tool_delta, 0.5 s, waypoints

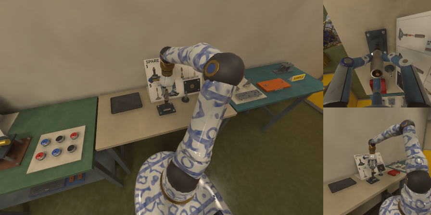R 31 529 560, 1 100 0, 39 0 92, 22, tips 0 -19 146, 17 10 145, -15 9 145. Base. Camera 679, 0 76 65, 100 0 0

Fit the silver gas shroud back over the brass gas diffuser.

R500501498500500500485t500512494i485492492m515492492 B500500500
